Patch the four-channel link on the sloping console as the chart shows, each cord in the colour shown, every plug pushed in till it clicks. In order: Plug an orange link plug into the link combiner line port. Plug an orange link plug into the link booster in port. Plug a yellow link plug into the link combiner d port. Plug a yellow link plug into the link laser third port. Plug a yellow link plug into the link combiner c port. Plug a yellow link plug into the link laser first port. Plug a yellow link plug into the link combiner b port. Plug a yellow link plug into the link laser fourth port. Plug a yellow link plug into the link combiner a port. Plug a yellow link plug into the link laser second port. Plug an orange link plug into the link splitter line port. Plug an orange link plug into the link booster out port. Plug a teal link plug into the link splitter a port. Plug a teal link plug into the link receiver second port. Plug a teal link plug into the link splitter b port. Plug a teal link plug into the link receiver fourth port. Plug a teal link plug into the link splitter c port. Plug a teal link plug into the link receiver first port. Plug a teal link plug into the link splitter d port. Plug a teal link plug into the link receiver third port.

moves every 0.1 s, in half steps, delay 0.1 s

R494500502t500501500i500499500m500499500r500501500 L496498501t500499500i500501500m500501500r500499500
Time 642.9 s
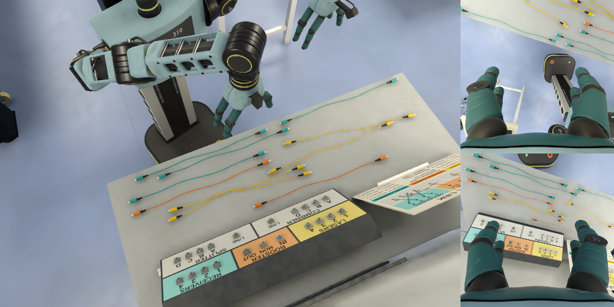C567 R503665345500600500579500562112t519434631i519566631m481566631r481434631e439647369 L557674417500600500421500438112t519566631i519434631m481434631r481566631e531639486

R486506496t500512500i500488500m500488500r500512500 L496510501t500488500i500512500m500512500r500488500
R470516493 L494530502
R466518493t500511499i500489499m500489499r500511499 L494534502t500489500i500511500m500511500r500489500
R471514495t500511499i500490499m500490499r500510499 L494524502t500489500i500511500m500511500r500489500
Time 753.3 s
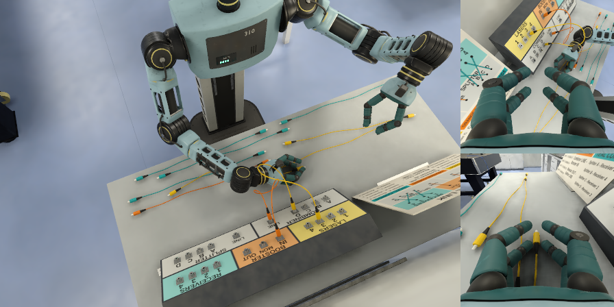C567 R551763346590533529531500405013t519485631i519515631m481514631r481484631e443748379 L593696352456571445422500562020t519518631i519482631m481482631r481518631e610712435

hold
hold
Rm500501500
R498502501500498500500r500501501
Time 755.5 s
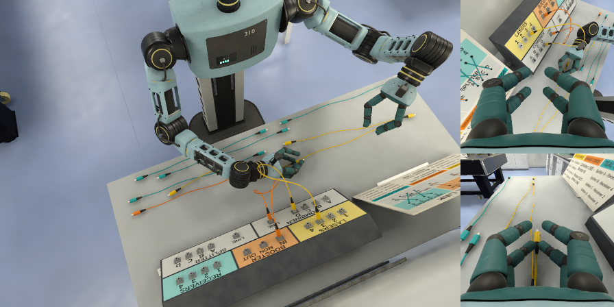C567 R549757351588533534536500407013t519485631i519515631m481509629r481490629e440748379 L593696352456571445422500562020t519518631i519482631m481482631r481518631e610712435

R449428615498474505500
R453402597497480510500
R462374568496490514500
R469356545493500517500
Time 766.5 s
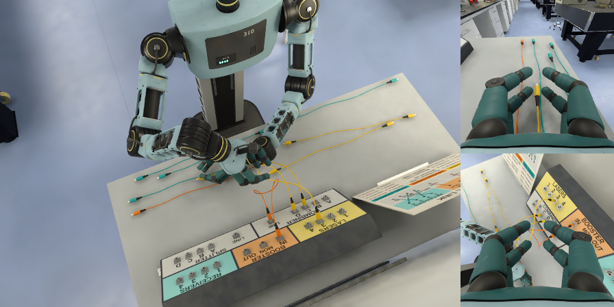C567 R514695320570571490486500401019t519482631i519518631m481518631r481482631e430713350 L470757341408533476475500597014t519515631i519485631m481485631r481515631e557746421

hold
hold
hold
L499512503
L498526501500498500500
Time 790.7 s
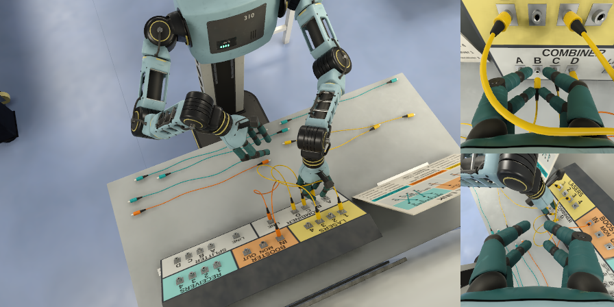C567 R515696337570571490486500401019t519482631i519518631m481518631r481482631e431713366 L559742318518590460407502462014t519515631i519485631m481490630r481510630e574707412

L507512489
L505512490
L504512488
L506514487
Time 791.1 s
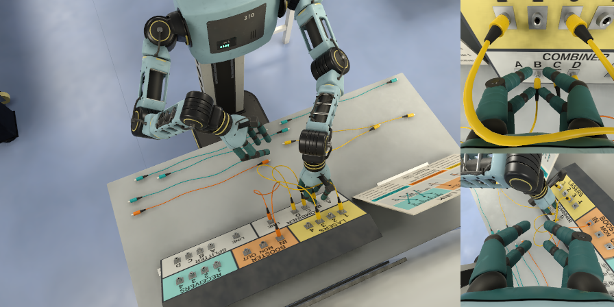C567 R515696337570571490486500401019t519482631i519518631m481518631r481482631e431713366 L560744317518590460407502463014t519515631i519485631m481490629r481510629e573706411

L508516487
L510518486
L510520486
L509518489
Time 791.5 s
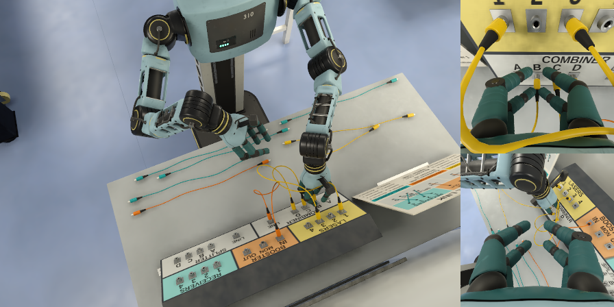C567 R515695337570571490486500401019t519482631i519518631m481518631r481482631e431713366 L560745315518590461407502463014t519515631i519485631m481490629r481510629e570705410

L507514491
hold
L504506499
L502498506
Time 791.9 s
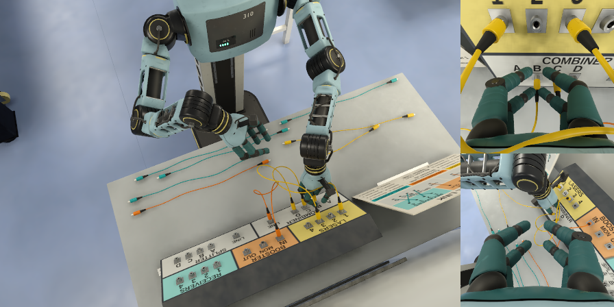C567 R514695338570571490486500401019t519482631i519518631m481518631r481482631e431713366 L560745315518590461407502463014t519515631i519485631m481490629r481509628e569705409

L501498508
hold
hold
hold
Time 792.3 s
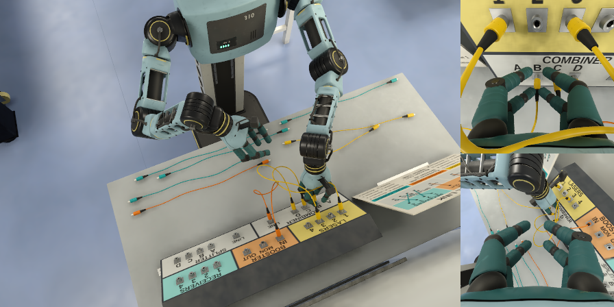C567 R515696337570571490486500401019t519482631i519518631m481518631r481482631e431713366 L560745315518590461407502462014t519515631i519485631m481490629r481510629e571706410

hold
hold
Rt500502499i500496499m500497499r500504499 Lt500503500i500497500m500490502r500510502
Rt500508497i500487495m500487495r500514495 Lm500489503r500511503
Rt500503499i500495498m500495498r500506498 L501498502t500502500m500488503r500512503
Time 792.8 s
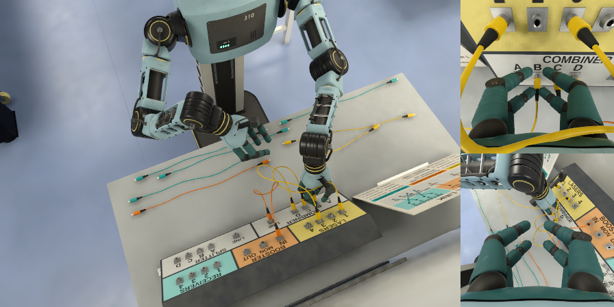C567 R515696337570571490486500401018t519483631i519517631m481517631r481483631e431713366 L560745315518590460407502462015t519516631i519485631m481489629r481511629e572706410

Rt500509497i500487495m500487495r500513494 Lm500496501r500504501
Rt500499501i500500501m500500501r500500501 Lm500501500
Rt500505499i500492498m500492498r500508498 Lm500502499r500499499
R508504510499498498500t500495503i500509504m500508504r500492504 L497486510m500502499r500498499
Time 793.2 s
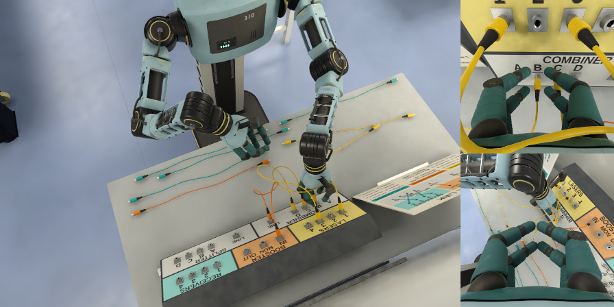C567 R515696337570571490486500401000t519490628i519506627m481507627r481493627e431713366 L560745315518590460407502462019t519518631i519483631m481480632r481520632e571706410

R520510521501494496500r500492503 L495466521
R542524543501486491500t500495502 L507444540r500499500
R565536566503478484500 L539428563e569494527
R587550586504470480500 L571426583
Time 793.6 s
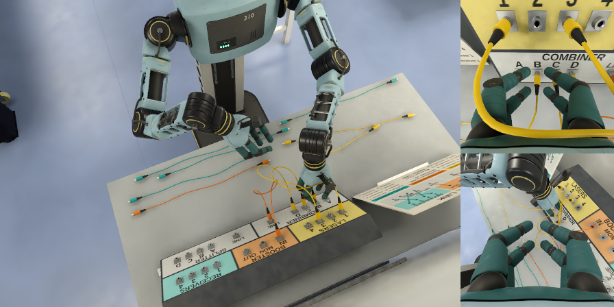C567 R517697339572569492489500401011t519486631i519513631m481514631r481487631e432715367 L560741318518590460407502463019t519518631i519482631m481482631r481518631e574706411

R600556601505466477500 L599432595500502500500
R607562607506464475500 L594430605496512499500
R606564611506462475500 L565416613489524498500
R601568615506462475500 L525400616483538495500
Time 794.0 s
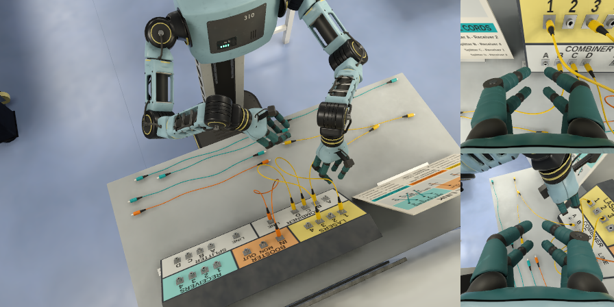C567 R533706354579561507506503400014t519485631i519515631m481515631r481486631e437725372 L572729331517589458407501464019t519518631i519482631m481482631r481518631e590707421

R596572617505462473500 L494386612482548496500e575486576
R586576620505464473500 L476382597480556496500
R577582624504466475500 L469384576481566500500
R565588626505468477500 L466402554482574504500
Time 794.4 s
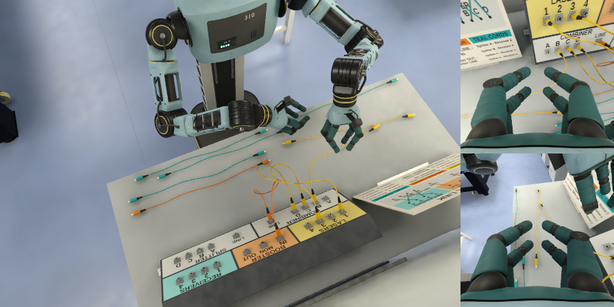C567 R549717373584548526528504404014t519485631i519515631m481515631r481486631e445735380 L574712348508583445401501487019t519518631i519482631m481482631r481518631e604706434

R555594627505468477500 L463426534481580507500
R544604616504472480500 L460450520482580508500
R534614598503478484500 L458466513482578508500
R522612571502484489500 L461476509484570508500
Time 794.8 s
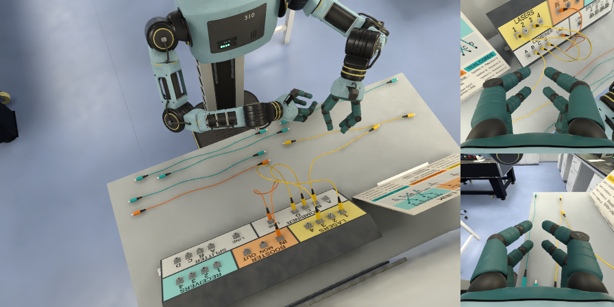C567 R558730391583539540543502410014t519485631i519515631m481515631r481486631e448745391 L569700355485578439403499523020t519518631i519482631m481482631r481518631e608705439

R510596541 L468482505486556507500
R502568518 L478488503489538506500
R498540507
hold
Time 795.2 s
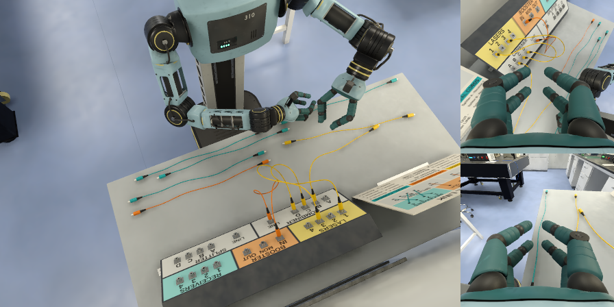C567 R562748402581533548551500414014t519485631i519515631m481515631r481486631e447749398 L562696356458571444419499559020t519518631i519482631m481482631r481518631e607707439

hold
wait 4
R496498501 L496500501
R494498500
hold
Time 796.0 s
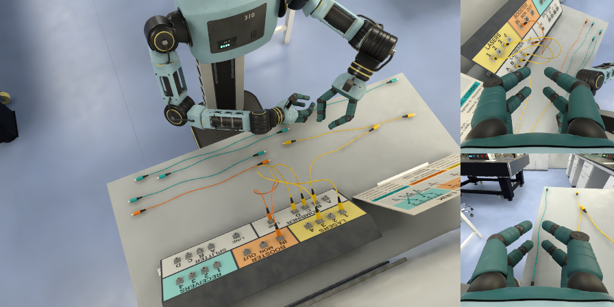C567 R562750402581533548551500414014t519485631i519515631m481515631r481486631e447750399 L562695356456570444421499562020t519518631i519482631m481482631r481518631e607708439

R496498499
hold
hold
B501503500
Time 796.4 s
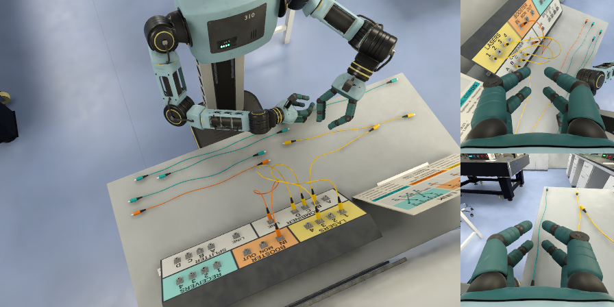C567 R562750402581533548551500414014t519485631i519515631m481515631r481486631e446750399 L562696356456570444421499562020t519518631i519482631m481482631r481518631e607708439

B504512500
B507525500
L507500502500500500500 B511538500
B514548499
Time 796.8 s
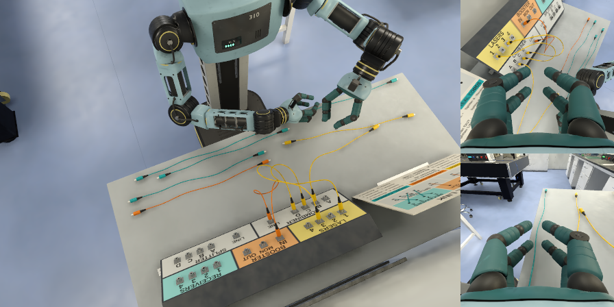C567 R568750402582532548551500414014t519485631i519515631m481515631r481486631e452750400 L568695356456571444421500562020t519518631i519482631m481482631r481518631e612708440

L508500504 B516554499
B517557499
B518557500
B517554500
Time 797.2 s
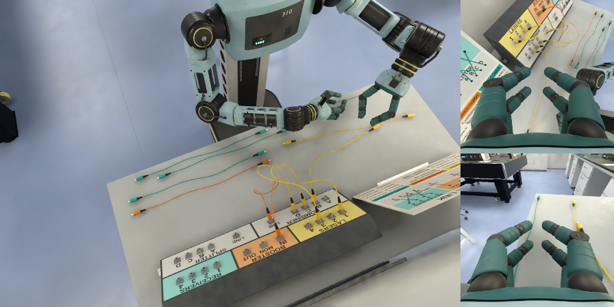C567 R591750404582533548550500414014t519485631i519515631m481515631r481486631e475750402 L590696358456571445422500562020t519518631i519482631m481482631r481518631e636708442

B514547499
B511538499
B508526500
B504513500
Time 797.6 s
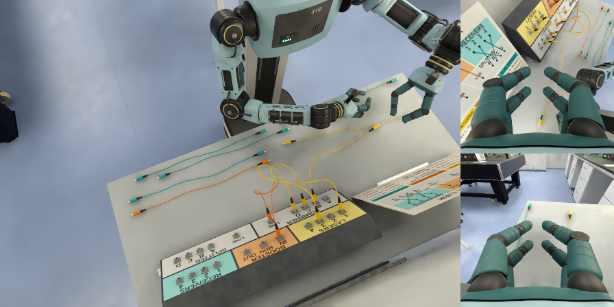C567 R614750406581533548550500414014t519485631i519515631m481515631r481486631e496750404 L614696360456570445422499562020t519518631i519482631m481482631r481518631e657708443

hold
hold
hold
hold
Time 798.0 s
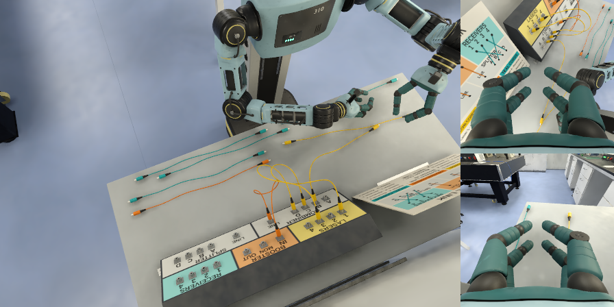C567 R615750406582533548550500414014t519485631i519515631m481515631r481486631e499750404 L614695360456571445422500562020t519518631i519482631m481482631r481518631e660708443

hold
hold
hold
R505490483
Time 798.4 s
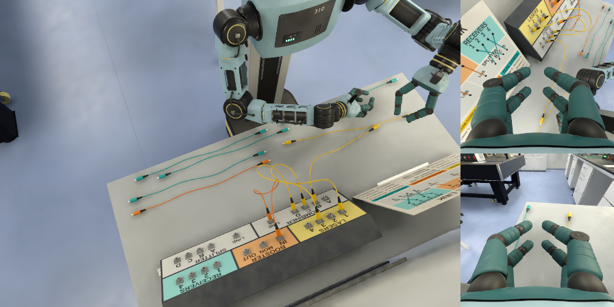C567 R615750406582533548550500414014t519485631i519515631m481515631r481486631e500750404 L615696360456571445422500562020t519518631i519482631m481482631r481518631e660708443

R516480461
R533464425
R546460400499498498500
R547494397
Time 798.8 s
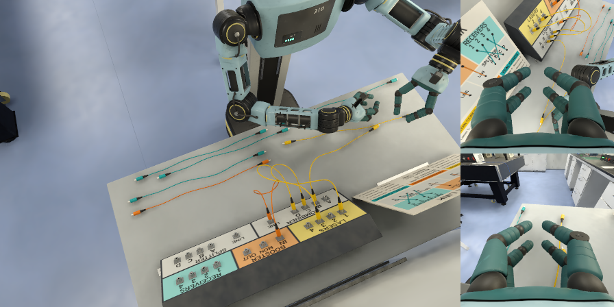C567 R619747399581533548551500414014t519485631i519515631m481515631r481486631e503748401 L615695360456571445422500562020t519518631i519482631m481482631r481518631e660708443

R538538415
R523566445
R510570473
R502550493
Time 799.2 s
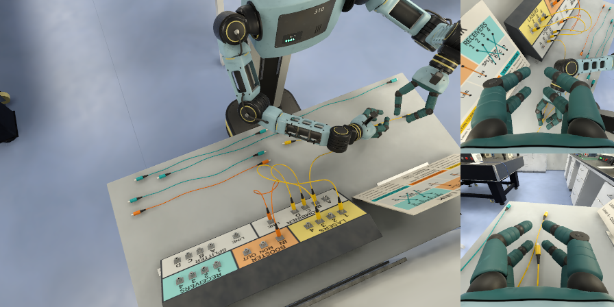C567 R625752385581532549552500414014t519485631i519515631m481515631r481486631e513742396 L615696360456571445422500562020t519518631i519482631m481482631r481518631e660708443

R497528499
hold
hold
hold
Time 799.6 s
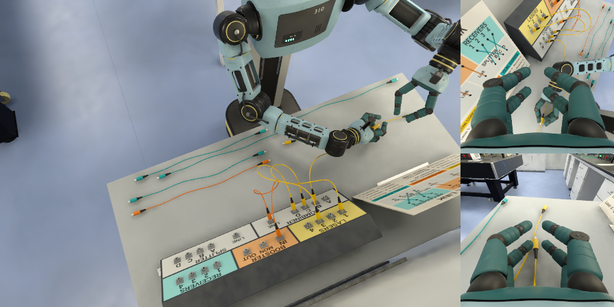C567 R625757385581532548551500414014t519485631i519515631m481515631r481486631e514742397 L615695360456571445422500562020t519518631i519482631m481482631r481518631e660708443

hold
R508510510500496500500
R516522516501494502500
R516528516
R510528509
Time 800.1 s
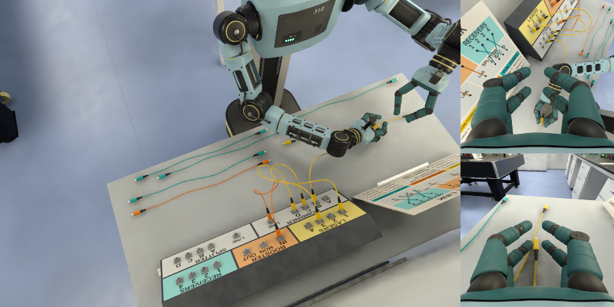C567 R627759386580532550553500415014t519485631i519515631m481515631r481486631e516742397 L615695360456571445422500562020t519518631i519482631m481482631r481518631e660708443

R506520500
R507510489
R509504482
R509500482
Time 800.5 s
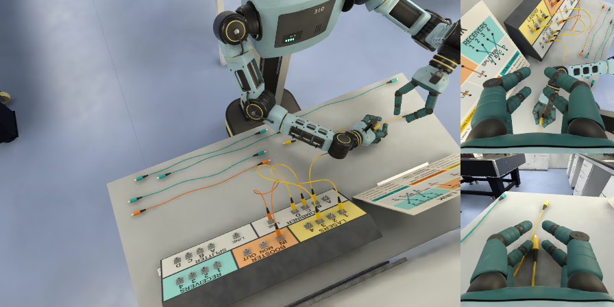C567 R628762386580533551554500416014t519485631i519515631m481515631r481485631e518741398 L615695360456571445422500562020t519518631i519482631m481482631r481518631e660708443

R502496489
R492492494
R483486495
R478484493
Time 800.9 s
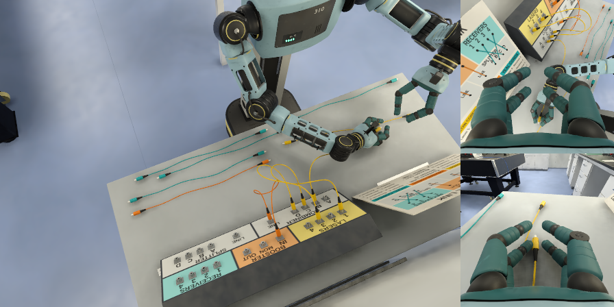C567 R629762384580533551553501416014t519485631i519515631m481515631r481485631e520740397 L615696360456571445422500562020t519518631i519482631m481482631r481518631e660708443

R483486493
hold
R494496500
hold
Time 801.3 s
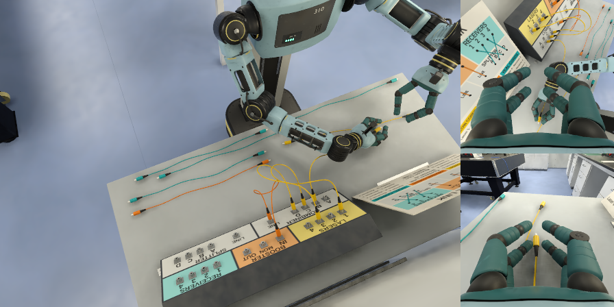C567 R627760383580533550553500415014t519485631i519515631m481515631r481485631e518740396 L615695360456571445422500562020t519518631i519482631m481482631r481518631e660708443

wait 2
R499500503499496498500
R499502504499494498500
R499510504
R499516503
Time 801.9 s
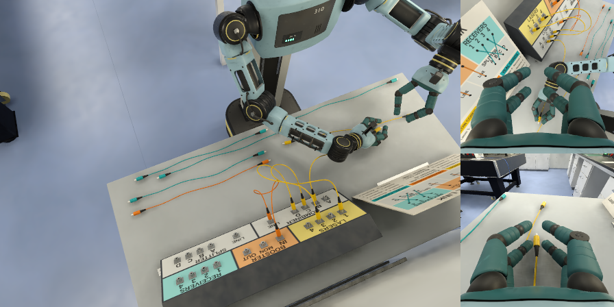C567 R627760383579532552555500416014t519485631i519515631m481515631r481485631e518740396 L615695360456571445422500562020t519518631i519482631m481482631r481518631e660708443

R499520503500498500500
R498516501
R498512501
hold
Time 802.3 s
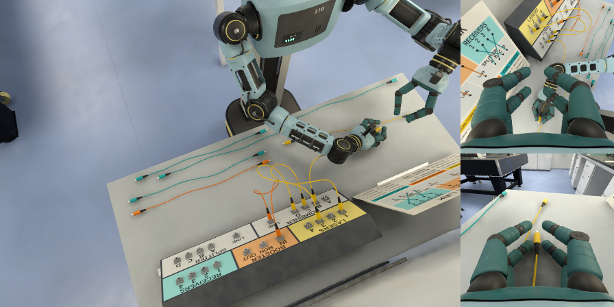C567 R627763383578532553556500417014t519485631i519515631m481515631r481485631e520740396 L615696360456571445422500562020t519518631i519482631m481482631r481518631e660708443

hold
hold
hold
Rm500484494r500516494
hold
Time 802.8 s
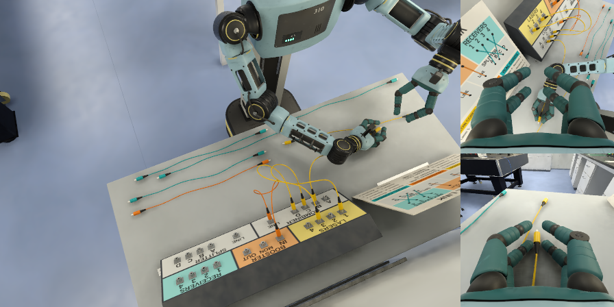C567 R627764383578532553556500417014t519485631i519515631m481515631r481485631e520739396 L615695361456571445422500562020t519518631i519482631m481482631r481518631e660708443

Rm500488495r500512495
Rm498492497r499508497
Rm498493497r498508497
Rm498493497r498508497
Rm498493497r498507497
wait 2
R496480501
R494456502
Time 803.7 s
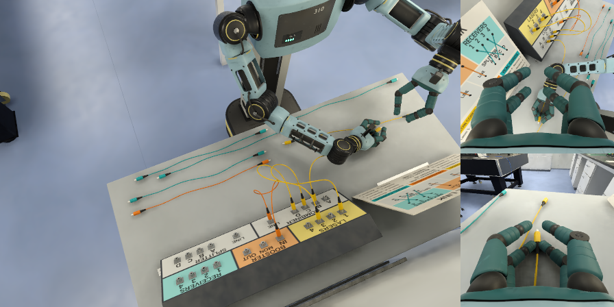C567 R627764383578532553556500417014t519485631i519515631m481510630r481490630e520739396 L615695361456571445422500562020t519518631i519482631m481482631r481518631e660708443

R485416505499504503500
R470386510497508503500
R445368519496512508500
R424362526497516510500e419504473
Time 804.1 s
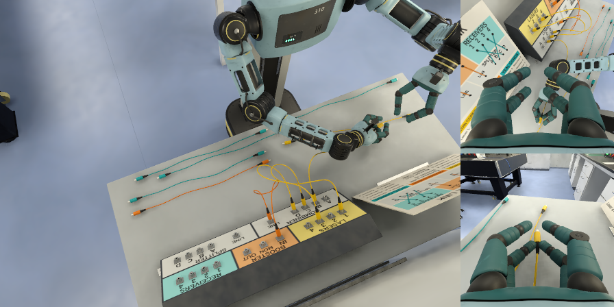C567 R625753383579534551554500416014t519485631i519515631m481510630r481490630e516740395 L615696360456571445422500562020t519518631i519482631m481482631r481518631e660708443

R407362532498518511500
R398366535496518512500
R393368533496518514500
R388372524494520515500
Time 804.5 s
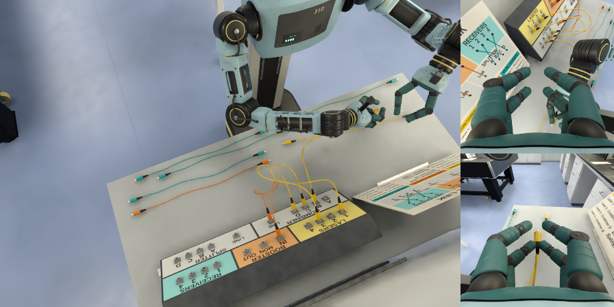C567 R612731387581540542545501411014t519485631i519515631m481510630r481490630e503740390 L615695360456571445422500562020t519518631i519482631m481482631r481518631e661708443

R383380505495528517500
R377390481496536518500
R377406451498544520500
R377420426501550521500
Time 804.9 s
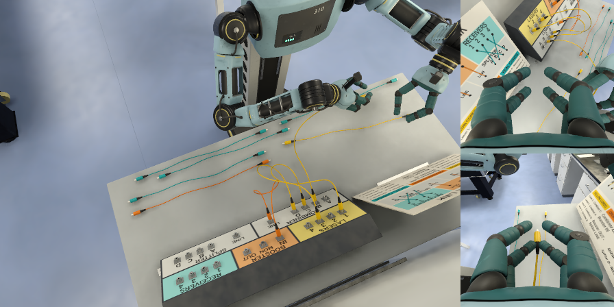C567 R594712388583549528531501405014t519485631i519515631m481510630r481490630e492735384 L615695360456570445422500562020t519518631i519482631m481482631r481518631e660708443

R383438405503556520500
R388452391503562520500
R395464380503568520500
R399472372505572520500
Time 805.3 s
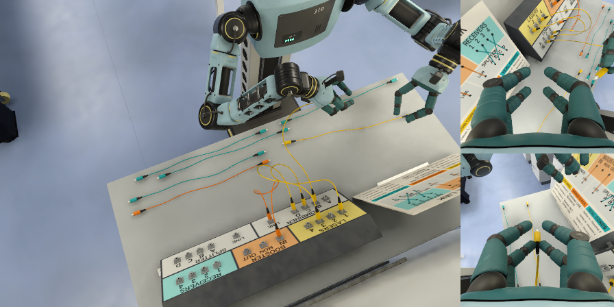C567 R575701374582558503501504400014t519485631i519515631m481510630r481490630e480726379 L615695360456571445422500562020t519518631i519482631m481482631r481518631e660708443

R403478366505574520500
R406484363507578519500
R410490362507580519500
R413496359507582521500
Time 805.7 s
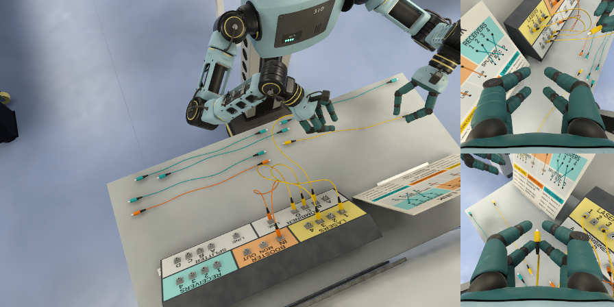C567 R561698355573565478467505406014t519485631i519515631m481510630r481490630e472719377 L615695360456571445422500562020t519518631i519482631m481482631r481518631e660708443

R421504356509580520500
R431518355512576521500
R450544356516568522500
R472568364518558521500
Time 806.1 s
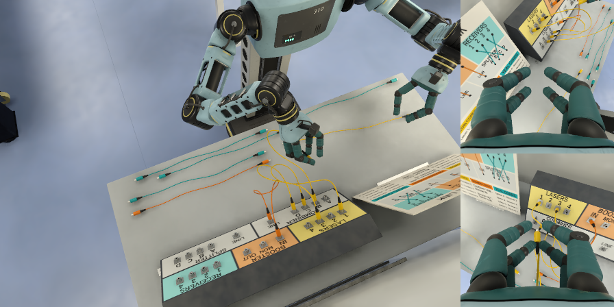C567 R548698331550574455430504429014t519485631i519515631m481510630r481490630e471712374 L615695360456571445422500562020t519518631i519482631m481482631r481518631e660708443

R499592380520546521500
R518602399520536516500
R524594424517526513500
R522574448512518511500
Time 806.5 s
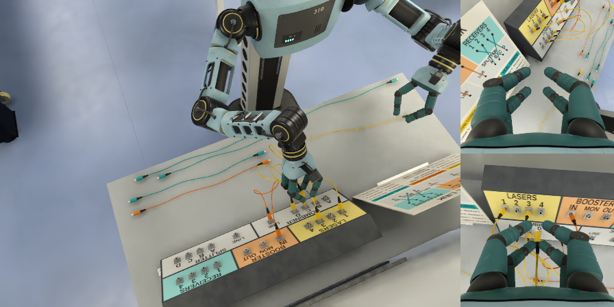C567 R544711307525585453410502456014t519485631i519515631m481510630r481490630e480709371 L615696360456571445422500562020t519518631i519482631m481482631r481518631e660708443

R513544470506510506500
R506522487
hold
hold
